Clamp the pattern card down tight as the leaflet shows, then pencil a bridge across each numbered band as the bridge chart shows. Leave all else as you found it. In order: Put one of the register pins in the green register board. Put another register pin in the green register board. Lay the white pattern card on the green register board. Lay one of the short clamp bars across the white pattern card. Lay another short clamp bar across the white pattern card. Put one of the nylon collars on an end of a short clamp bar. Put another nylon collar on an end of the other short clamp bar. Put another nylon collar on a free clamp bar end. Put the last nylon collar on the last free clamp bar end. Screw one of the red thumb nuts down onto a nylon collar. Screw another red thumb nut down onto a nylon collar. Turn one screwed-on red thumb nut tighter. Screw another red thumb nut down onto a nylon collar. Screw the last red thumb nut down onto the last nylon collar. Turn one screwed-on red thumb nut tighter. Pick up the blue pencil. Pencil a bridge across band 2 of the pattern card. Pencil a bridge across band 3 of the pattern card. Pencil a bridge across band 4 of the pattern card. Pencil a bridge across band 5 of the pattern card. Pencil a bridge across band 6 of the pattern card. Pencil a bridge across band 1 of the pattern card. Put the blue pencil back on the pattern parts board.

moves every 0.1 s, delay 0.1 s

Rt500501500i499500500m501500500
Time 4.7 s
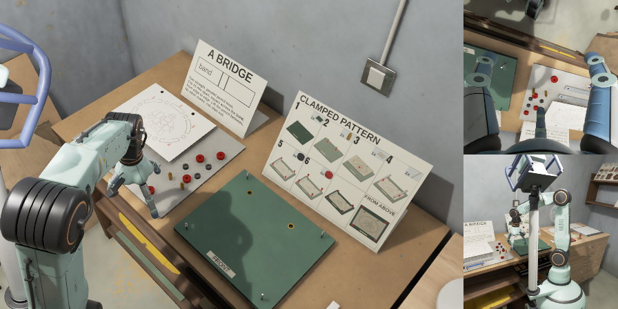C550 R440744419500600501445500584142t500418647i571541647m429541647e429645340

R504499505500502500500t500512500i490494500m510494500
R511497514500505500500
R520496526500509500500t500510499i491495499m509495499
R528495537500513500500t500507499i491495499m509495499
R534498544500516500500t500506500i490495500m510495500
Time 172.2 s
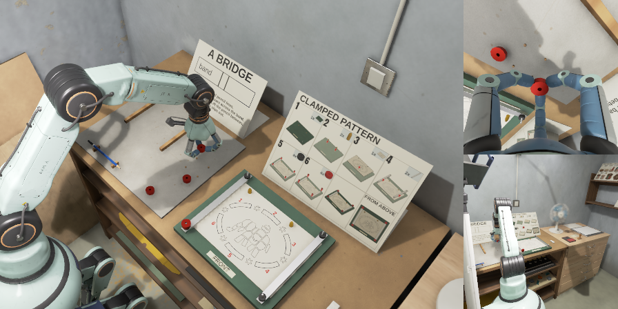C550 R480766474501600501547499588022t500480632i516509632m483509632e414666430

R523496487500454500500
R525498487500454500500
R526497486500454500500
R525498486499454500500
R526500486499454500500
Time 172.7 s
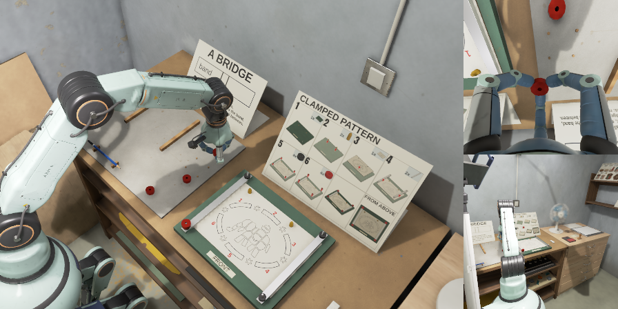C550 R493764467500600500463500593022t500480632i516509632m484509632e421671429

R525503486500454500500
R525505486500454500500
R525505486500453499500
R525506487500454499500
R523506487500458499500
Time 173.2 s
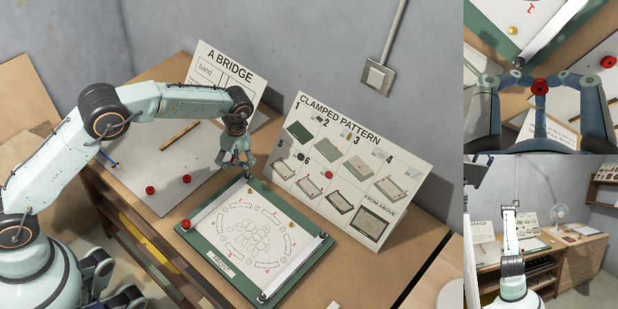C550 R507766459500600499405500532022t500480632i516509632m484509632e430679427

R521505489500462500500
R516503491500470500500
R511503494500480499500
R505502497500490499500
hold
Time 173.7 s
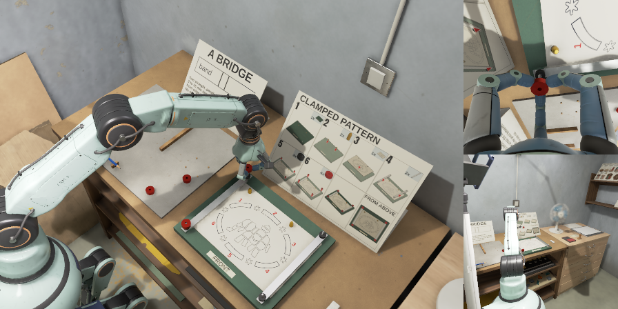C550 R514768455501600499401501485022t500480632i516509632m484509632e435684426

R500499500
R500499500500500500500
hold
hold
R499502500
R498505500
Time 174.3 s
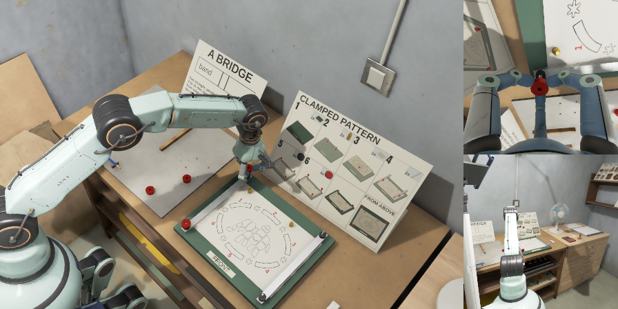C550 R514768455501600499401501485022t500480632i516509632m484509632e435684426

R499506501501499500500
R499505501
R499505500
R500505500
R500506500
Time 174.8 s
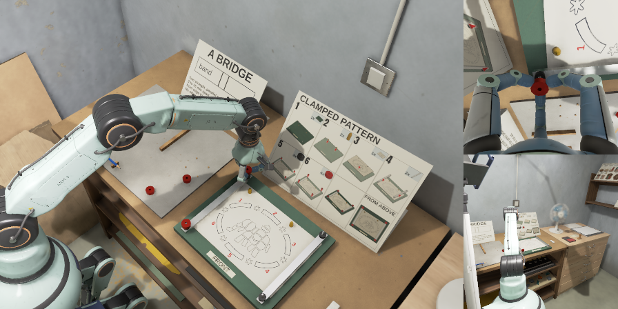C550 R514770455501600500401501484022t500480631i516509632m483509632e435685426

R500500500
Rm507496496
hold
hold
hold
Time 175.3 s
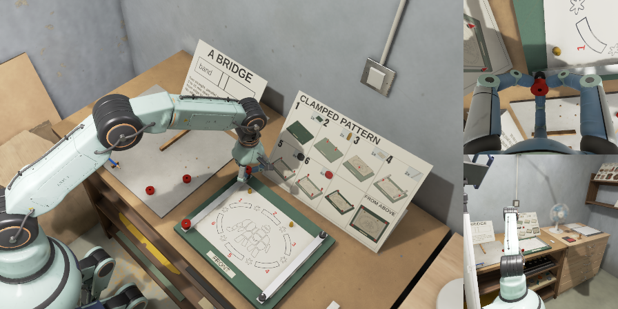C550 R514770455501600500401501484022t500480632i515509632m483509632e435684426

hold
Ri494497497
R501500500t500503499i496499499m505497498
R502499499499501501500
R501500499t500503498m505497497
R500503500
R500505500
R500506500
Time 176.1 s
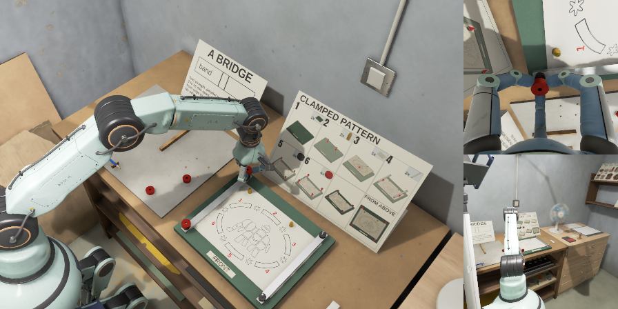C550 R514771455500600499401500485022t500480632i516509632m483509632e436686426

R500506500
R500506500
R500504500
Ri495497497m506497497
Rt500504498i494497497m507497497
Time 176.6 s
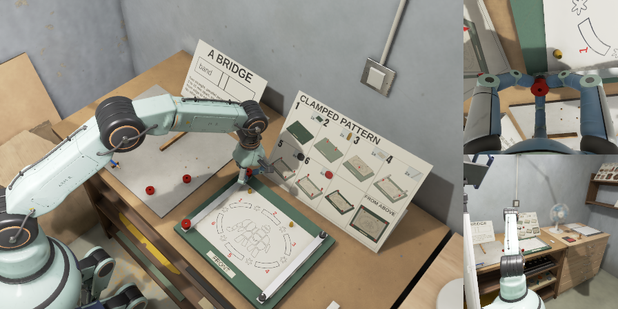C550 R514773455500600499401500485022t500480631i516509632m483509631e436686426

Ri493497496m508496496
hold
R500501501500515500500t500505498i493496496
R501500501500539500500
R502500501499555500500i492497496
R502500501499560500500t500505497
R501500501500560499500m507494496
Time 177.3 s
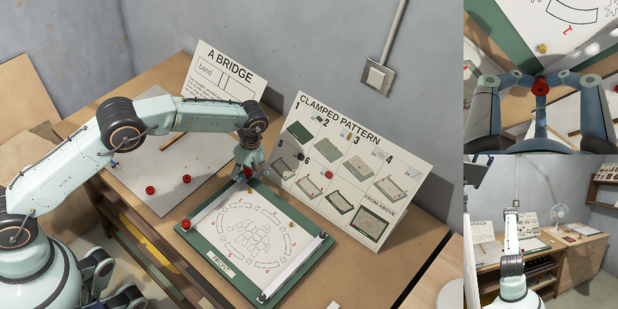C550 R514773455499600499415500553022t500481631i516509632m484510631e437687426

R501500500500561499500
R502500500500561500500
R502500500500561500500
R502500499499560500500
R501500499499560500500
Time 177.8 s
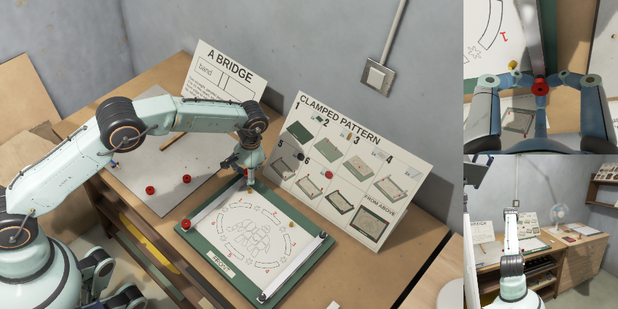C550 R514773456500600500511500599022t500480631i516509632m484509631e437687426

R501500499500560500500
R501500499500561500500
R501500499500561500500
R501500498500561500500
R500500498500561500500
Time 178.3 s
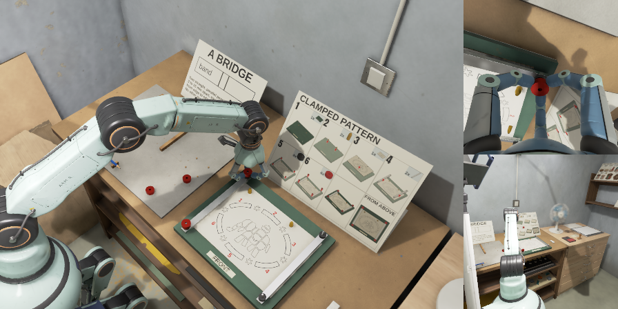C550 R515773456500600501594500533022t500480631i516509632m484509631e437686426

R500500499500560500500
R500500499500560500500
R499500499500560500500i490497495
R499500499500560500500
R499501499499560500500
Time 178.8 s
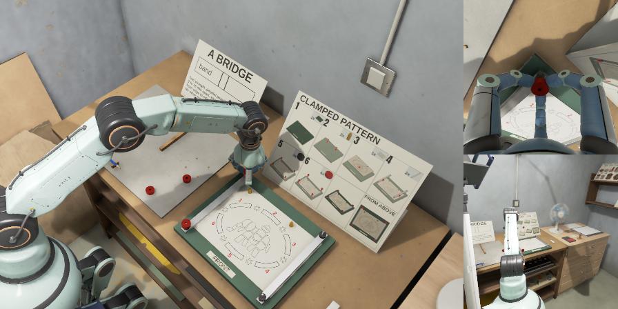C550 R515773455501600501571500430022t500480631i516509632m484509632e436686426

R499501499499560500500
R499500500500560500500
R499500500500560500500
R499500500500560500500i491497495
R500501501499560500500t500502499i496499498m503497498
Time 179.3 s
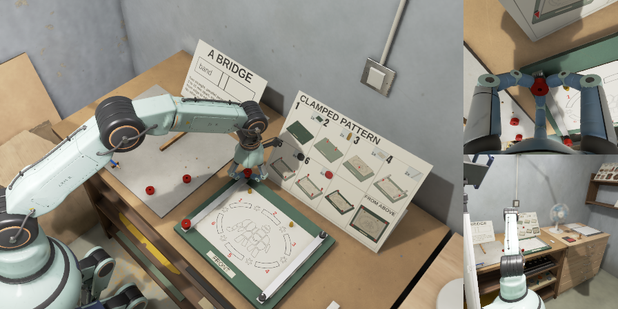C550 R514773455501600500468500405022t500480631i516509632m484509632e436686426

R500501501499559500500t500499500i500500501m501500500
R500500501500529499500t500497500i502501500m498501500
R500500500500481499500t500497500i502501500m498501500
R500501500500450500500
R500501500500442500500
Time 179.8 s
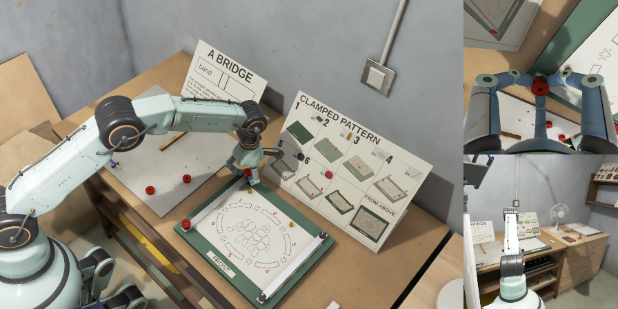C550 R514773455501600499455500411027t500477631i518510632m482510632e436686426

R500500500500440500500
R500499500500440501500
R500500500500440501500
R501500499501441500500i501501500m499501500
R501500499501441500500
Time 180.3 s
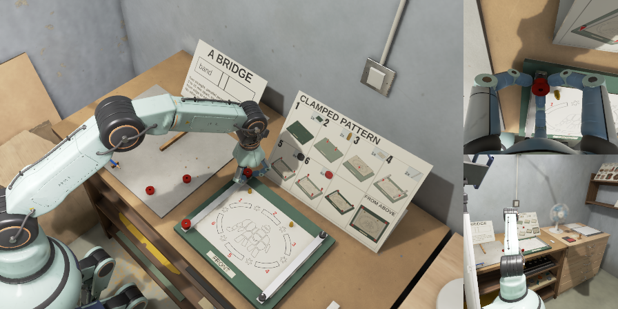C550 R515773455501600500561499421028t500477631i519510632m481511632e436686426

R500500500500441500500i501501500
R500500501500441500500t500500501
R500500500500441501500
R500500500500441501500
R501500500500440500500i501500500
